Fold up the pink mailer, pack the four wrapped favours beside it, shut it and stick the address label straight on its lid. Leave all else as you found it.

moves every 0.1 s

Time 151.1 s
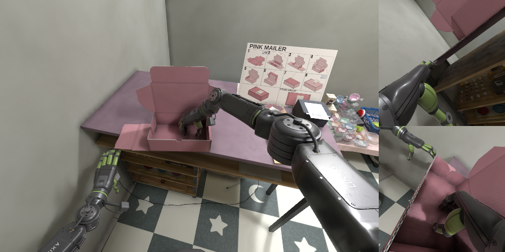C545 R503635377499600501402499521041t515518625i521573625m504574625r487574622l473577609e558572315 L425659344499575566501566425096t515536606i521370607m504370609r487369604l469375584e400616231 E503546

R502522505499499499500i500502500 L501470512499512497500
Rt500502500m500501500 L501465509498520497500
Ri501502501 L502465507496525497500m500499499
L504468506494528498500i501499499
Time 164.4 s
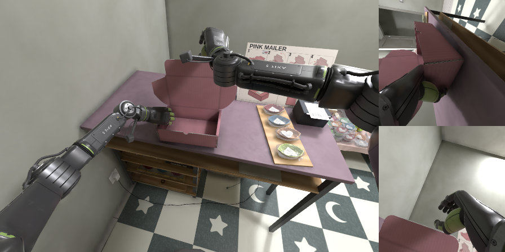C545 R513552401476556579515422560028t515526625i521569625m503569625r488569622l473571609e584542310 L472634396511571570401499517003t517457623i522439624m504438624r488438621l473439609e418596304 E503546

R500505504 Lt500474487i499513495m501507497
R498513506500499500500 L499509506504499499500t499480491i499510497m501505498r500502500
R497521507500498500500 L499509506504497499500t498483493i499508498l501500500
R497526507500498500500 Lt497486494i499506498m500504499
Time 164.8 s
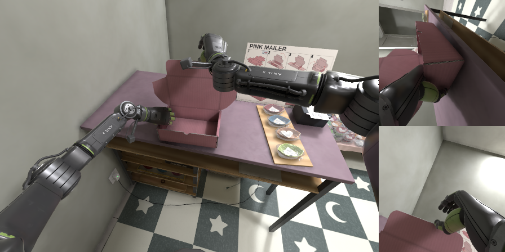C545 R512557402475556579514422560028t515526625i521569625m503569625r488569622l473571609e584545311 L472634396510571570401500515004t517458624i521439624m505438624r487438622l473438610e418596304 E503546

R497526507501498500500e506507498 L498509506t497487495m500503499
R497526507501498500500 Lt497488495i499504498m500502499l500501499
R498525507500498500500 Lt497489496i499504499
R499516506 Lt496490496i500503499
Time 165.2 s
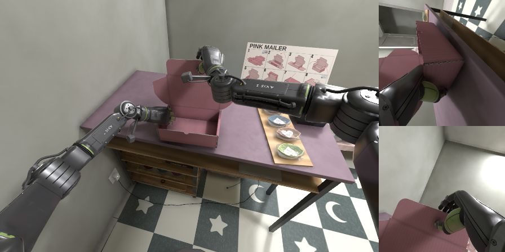C545 R511566403473556579513421560028t515526625i521569625m503569625r488569622l473571609e583551312 L472634396510571570401500515005t517459624i521439624m505438624r487438622l474438609e418596304 E503546

R500507504 Lt496491496l499500500
Lr500502500
hold
Lt497491497
hold
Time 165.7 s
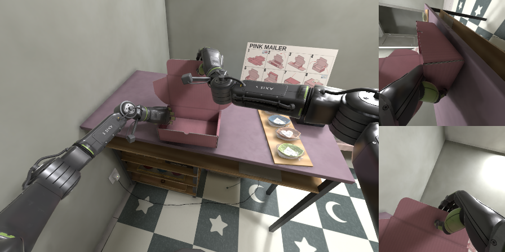C545 R511567403473556579512421560028t515526625i521569625m503569625r488569622l473571609e583552312 L472634396510571570401500515006t516459624i521439624m505438624r487438622l473438609e418596303 E503546

R499502504 Li499502500r500503499
R499503505 Lm500501500
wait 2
R499502503
hold
Rt500506500i500497501m501496501r500495500l500495500 L498509505m499502499
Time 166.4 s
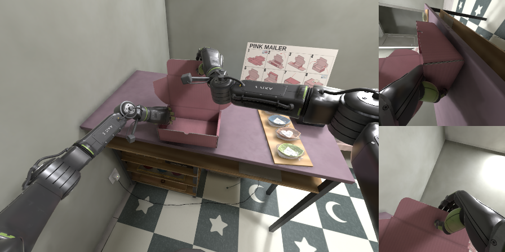C545 R511567404473556579512421560028t515526625i521569625m503569625r488569622l473571609e582552312 L472634396510570570401500515006t516459624i520438625m505438624r487438622l473438609e418596303 E503546

hold
Ri500495500m500495500r500495500l500495500
Rt500505500i500493500m500494500r500495500l500495500
Rt500505500i500493500m500494500r500495500l500495500
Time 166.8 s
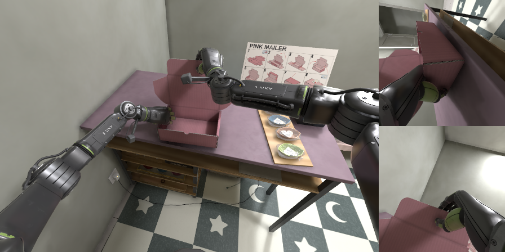C545 R511567404473556579512421560017t515531625i521564626m504563626r488563622l473565609e582552312 L472634396510570570401500515006t516459624i520438625m504438624r487438622l473438609e418596303 E503546

Rt500500499i500499500m500494500r500495500l500495500
Rt500500499m500494499r500495500l500495500
Ri500500499m500494500r500495500l500495500
Rm500495500r500495500l500495500
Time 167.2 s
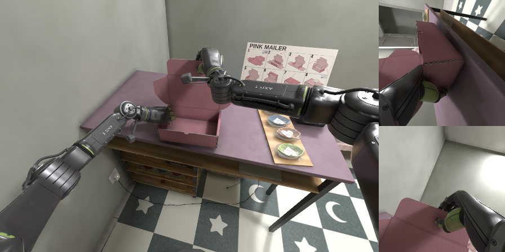C545 R511567404473556579513421560013t515531624i521563626m504555625r488556622l473558609e582552312 L472634396510570570401500515006t516459624i520439625m504438624r487438622l473438609e418596303 E503546

Ri500498499m500500499l500498500 Lt497491497
Rt501516495i499490497m500498498
Rt503532487i499482494m500494496l500497499
Rt505540479i499478491m501491495
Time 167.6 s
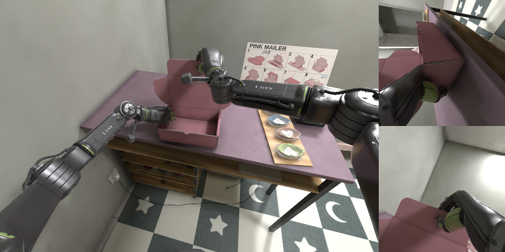C545 R511567404473556578512421560005t516537623i521560625m504552624r488553622l472557609e582552312 L472634396510570570401500514006t516459624i520439625m504438624r487438622l473438609e418596303 E503546

Rt504534482i499478491m501491495l501496499
Rt502530484i499477490m501488494r500499500l501496499
Rt501528485l502496499 Lr501502499
Rt500528485m501488493
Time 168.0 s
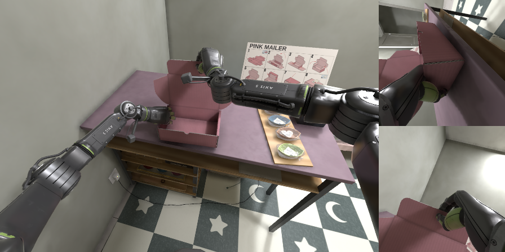C545 R511567403473557578512422561000t519542622i521557625m504552624r488552622l473554609e582551312 L472634396510570570401500514006t516460624i520439625m504438624r487438622l473438609e418596303 E503546

hold
hold
Rt497529484i498481491m496488493l499499500 Lr500501500
Lt497491496
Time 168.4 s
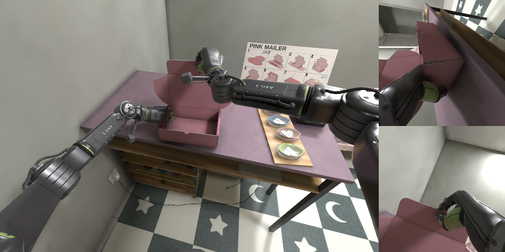C545 R511567403473557578512422561000t520541622i521556624m509551624r488552622l474553609e582551312 L472634396510570570401500514006t516459624i520439625m504438624r488438622l473438609e418596303 E503546

hold
Rm497488492l501498499 Lr500502499
hold
Rt498528485i501480491
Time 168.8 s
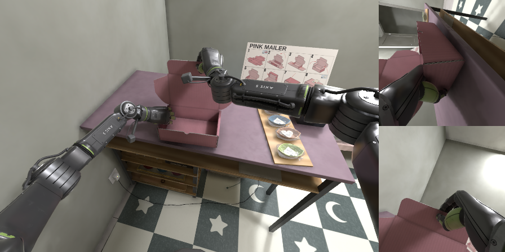C545 R511567403472557578512422561000t518541622i518557624m503551624r488552622l473553609e582552312 L472634396510570570401500514006t516460624i520439625m504438624r488438622l473438609e418596303 E503546

R500508500
R499518493
R497526490t497527485e510506496 Lr500501500
R496532493e507507497
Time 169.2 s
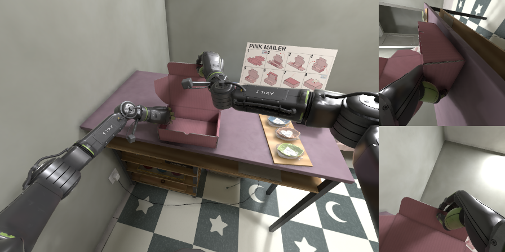C545 R511569401473555579513421560000t518544621i522557625m501552624r488552622l473553608e584554312 L472634396509570571401499514006t516460624i520439625m504438624r488438622l473438609e418596304 E503546

R497536504t496523487i498480490m504486491 Lm501501500
R500538518t502525485m504489495r501493497l500499500 Lr500502499
R502534528
R503529530t504530482i502485493
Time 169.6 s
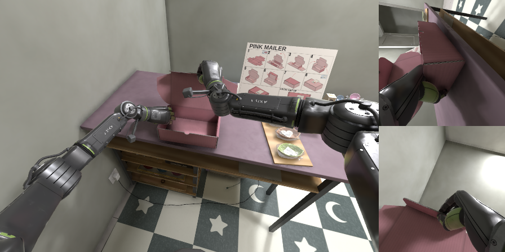C545 R512578405474554580512420559000t516543621i517555623m504556626r487556623l473555609e581559312 L472634397510570571401499514006t516460624i520439625m505438624r488438622l473438609e418596304 E503546

R502529528e495507500 Lr500501500
R501530525e492507502
R500532524
R499534524 Lr500502499
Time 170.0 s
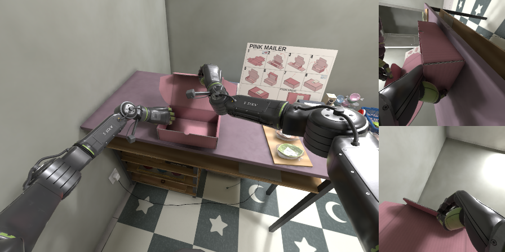C545 R515587415474555580512420559000t517542621i521555623m504556626r487557623l473555609e574565314 L472634396510570571401500514006t516460624i520439625m505438624r488438622l473438609e418596304 E503546

R498535523t504531481i499486494m500486493
R497535521
R497535519 Lr500501500
R496535517
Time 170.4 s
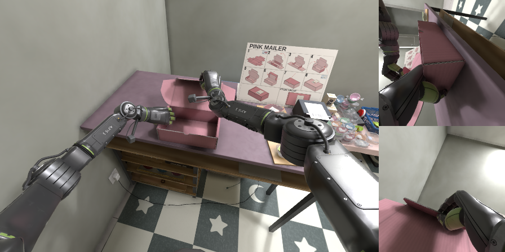C545 R516598423474555579512420559000t516543621i519555624m502556626r487556623l472555609e564573313 L472634396510570571401500514006t516460624i520439625m505438624r488438622l473438609e418596303 E503546

R495525511
R493506503t505533481i501483493m503485494e518491501 Lt498490496r500502499
R491491496
R491485489 Lt498490497
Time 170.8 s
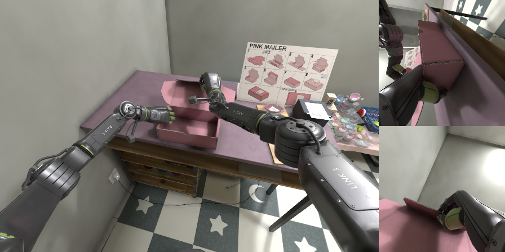C545 R517599424474555580512420559000t516543621i520555624m501556626r487556623l472555609e563572313 L472634396510570571401500514006t516460624i520439625m505438624r488438622l473438609e417596303 E503546

R490483485 Lr500501500
R490482482t506533479m503485492
R490484481
R490486480e529478496 Lt499490496m499501499r500502499
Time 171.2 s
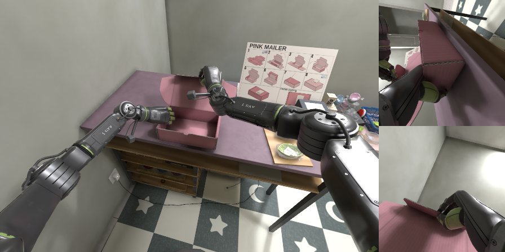C545 R515587416474554580512420559000t516543622i520555624m500556626r487556623l472555609e574566313 L471634396510570571401500515006t516460624i520439625m505438624r488437622l473438609e417596303 E503546

R489487479e525479496
R490488478e524481495
R491493482e520485495
R493500492t506534478i499485493m505486493 Ll499500500
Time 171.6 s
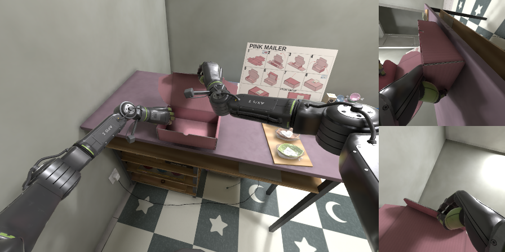C545 R513580407474554580512420559000t516543622i520555624m500555626r487556623l473555609e580560312 L471634396510570571401500515006t516460624i520439625m504438624r487437622l473438609e418596303 E503546

Li501502499r500501500
hold
Ri501484493m500483491 Ll500501500
Rt503519491i501491497m499491496r501495498l500499500 L499509504t500482493i499506498m501504499r500503499
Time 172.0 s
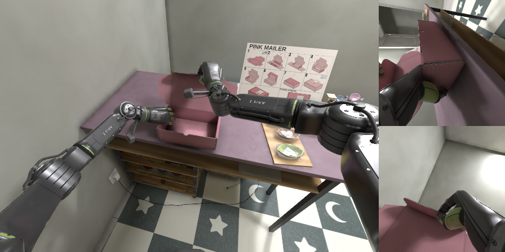C545 R513580406474555580512420559000t517543622i518555624m506556626r487556623l473555609e581560312 L471634396510570571401500515006t516460624i521439624m504438624r487437622l472437609e418596303 E503546

Rt500501500i501500500m499499500r500500501l499500500 Lt502472486i499512496m501507498r500505498l500502500
Rt500498500i499503500m498502500r500502500l500502500 Lt502469484i499513495m500507497
Rt500497500i499504500m499504500r500504500l500503500 Lm500507497l500503500
Rt500490500i499511500m499513500r500514499l500514500 Lt502469484r501504499
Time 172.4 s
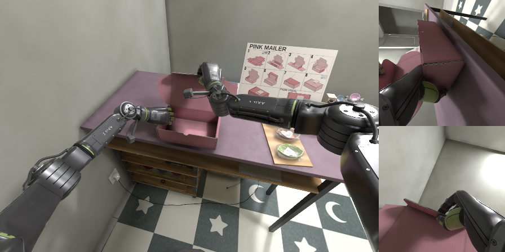C545 R512580406474555579512421560003t516540622i518558624m505558627r487559624l472557609e581560312 L472634396510570571401500515004t516459624i521440624m504439624r487438622l472438609e418596303 E503546

Rt499475502i501523501m499521499r499526498l500523500
Rt499466502i501534500m499535496r501533497l499529500 Ll501501499
Rt499467501i502541497m499530498r501524499l501526497
Ri502521499m500518500r501515499
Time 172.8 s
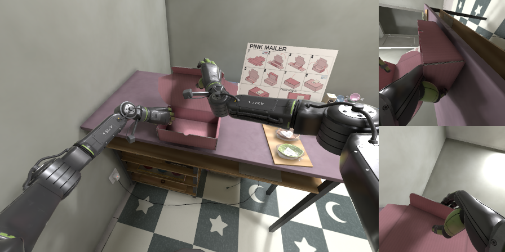C545 R512581406473556579512421560061t515512625i519587626m504587625r487589622l471585610e580560312 L472634396510570571401499515004t516458624i521440624m504439624r488438622l472438609e418596303 E503546

Ri502503500m500505501l501509496
Rt500496500
Rm500499500
hold
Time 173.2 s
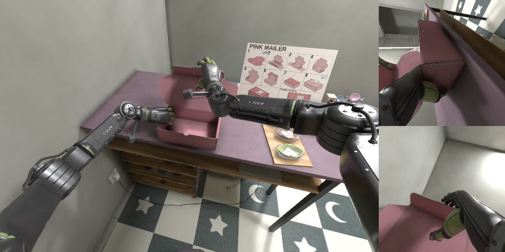C545 R512581405473556579512421560087t515496624i521598625m504598625r487598622l473595607e580560312 L472634396510570571401499515004t516458624i521440624m504439624r488438622l473438609e418596303 E503546

Ri500499500
R499502498
R497501489
R495500483
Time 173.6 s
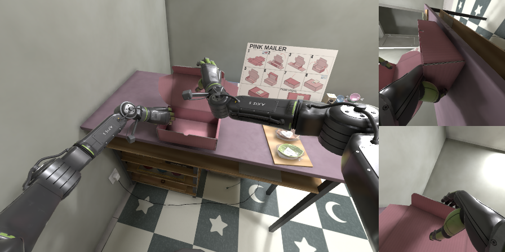C545 R511581404473556579512421560087t515496625i521597625m504598625r487598622l473595607e582560311 L472634396510570571401500515004t516458624i521440624m504439624r488438622l473438609e418596303 E503546

R495500481e515493495
R503504475497500499500e523488492 L500508504503500500500
R518510465493500497500e537485485 L502505505503502500500
R528514460490500496500e542486480 L504503506502502499500
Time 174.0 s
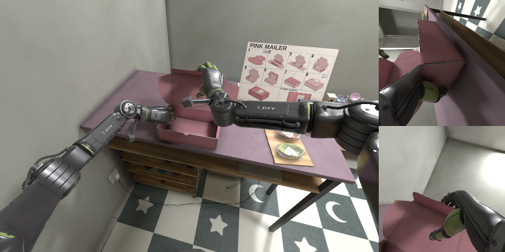C545 R512580392474558577511423562087t515496625i521597625m504598625r487598622l473595607e590557308 L472633396511570571401499516004t516458624i521440624m504439624r488438622l473438609e418595304 E503546

R531512464489500497500e540485478 L507502507503502499500
R529512472490500497500e536487478 L508501507
R527511480491500497500m499498500r500499500e531489479 L508502507
R525508485491500497500e527487479 L508502507e489503491
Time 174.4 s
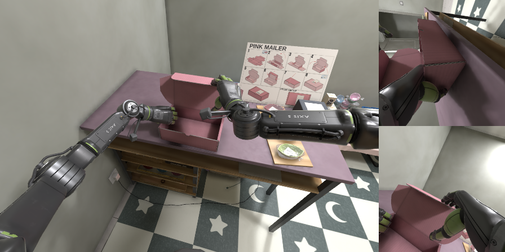C545 R525586375477571567507433574087t515496625i521597625m504599625r487599621l473595607e603553300 L476633397513569571402499519004t516458624i521440624m504438624r488437622l473437609e421596304 E503546

R525508486491500497500e527486478 L509503507
R525508486492500497500m500497500e525489477 L510503508
R525507487492500498500e524488476 L510502508
R525508487492500498500 L509503507t504470483r500506498
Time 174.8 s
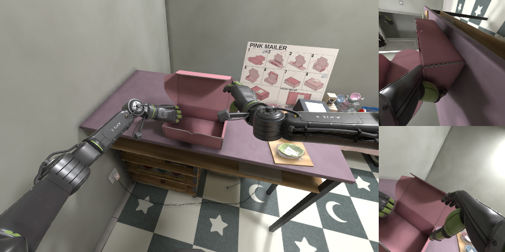C545 R536588368480579558505442581086t515496625i521597625m504596625r487598621l473595607e612549292 L480633398513569572402499519004t516458624i521440624m504438624r488437622l473438609e423595306 E503546

R524504487492500497500m500501500 L509502508501500499500
R524508487492500497500 L509504507
R524506487492500497500 L509503507
R518506490494500498500 L507503507
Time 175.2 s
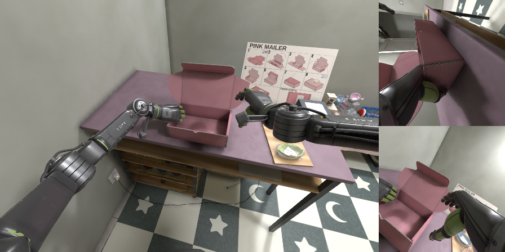C545 R546590362483585550503450587086t515496625i521597625m504597625r487598621l473595607e619546283 L484633399514568572402499519004t516458623i521439624m504438624r487438622l473438609e427595307 E503546

R508503497497500499500
hold
hold
R499502502
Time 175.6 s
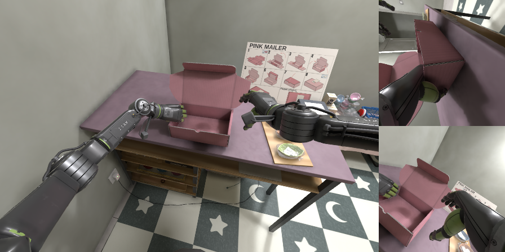C545 R549591359484587546502454589087t515496625i521597625m504597625r487598621l473595607e620546281 L485633400514568572402499519004t516458623i521439624m504438624r487438622l473439609e427594308 E503546

R506504497498500499500 L499503505500500500500t501484494i500507498m500504499r500502499
R518509488494500497500e515494475 Lt500501500i500501500m500501500r500500501
R526513483492501497500e517494469 L500492504495499501500t500502500i500498500m500498500r500498500l500497500
R528514484491501497500 L501473502485496502500t500503500i500496500m500495500r500496500l500496500
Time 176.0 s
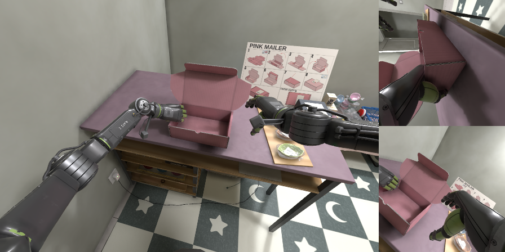C545 R554593355487590541501458591087t515496625i521597625m504597625r487598621l473595607e624545276 L485633399513569571402499519007t516460624i521439624m504438624r487438622l473439609e428593309 E503546

R527515485491500497500 L499461498480493502500t500514499i500488500m500488500r500491499l498490500
R527515486492499497500 L494461493480492502500t499526499i500481501m500483501r500485500l498484501
R527515486492500497500 L485469484483491501500i500486501m500488501l500482500
R526515486491500496500 L476477472488491500500t499512501i500494501r500492500l501490500
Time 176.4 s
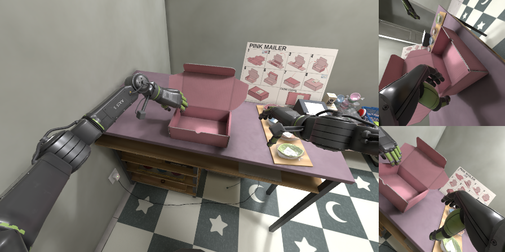C545 R568600347491595529500471596087t515496625i521597625m504597625r487598621l473595607e629545265 L482615393503587549400500507047t515483624i521421625m504422625r487423622l472420610e423582313 E503546

R526515485491500496500 L467483463492490500500l501498499
R526515485491500497500 L463486459494490499500l500501500
R527515486491500497500 L463488457495490499500t500499500
R528515487492500496500 L463488457495490499500
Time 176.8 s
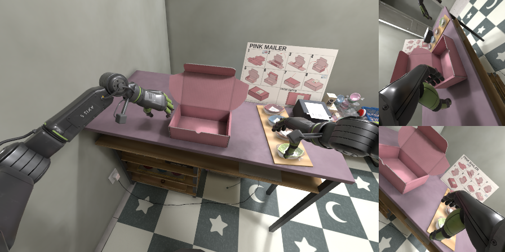C545 R580606339496599516498484599087t515496625i521597625m504597625r487598621l473595607e632547256 L468608375497591541400500492050t515486625i521421626m504421625r487420622l472418609e402582303 E503546

R528516486492501496500 L463488458494490499500
R527516486491501497500 L463488458494491500500
R521513490493500498500 L472491467496493500500
R510507496 L487496485
